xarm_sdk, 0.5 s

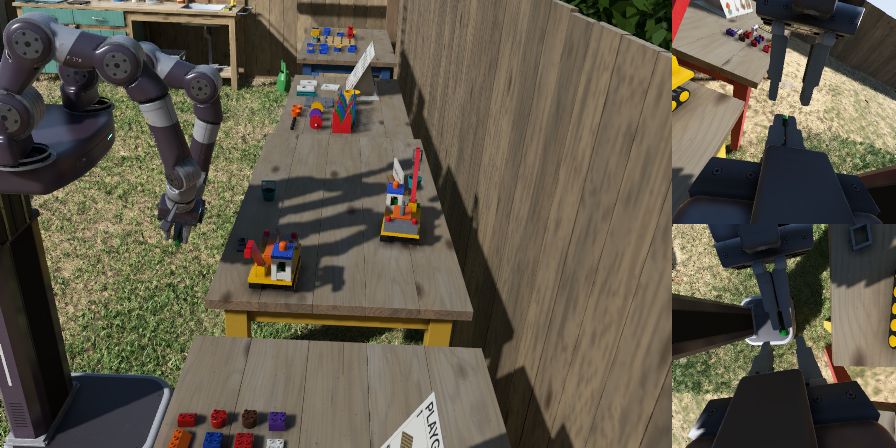R 340 -59 938, -22 34 -91, 98 8 -21, 34. L 333 -15 913, 1 -94 -35, -98 -8 20, 6. Base. Camera 731 -1386 1677, 1 89 -46, 100 1 4
right.set_servo_cartesian([339.7, -59.0, 938.0, -167.3, -20.4, 90.2])
right.set_gripper_position(308)
left.set_servo_cartesian([332.7, -14.7, 913.0, 150.4, -66.5, -57.9])
left.set_gripper_position(56)
base.move(0.0, 0.0, 0.0)

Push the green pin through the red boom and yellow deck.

right.set_servo_cartesian([335.6, -50.8, 916.4, -167.2, -20.4, 89.7])
left.set_servo_cartesian([332.9, -14.6, 913.0, 150.4, -66.5, -57.9])
left.set_gripper_position(0)
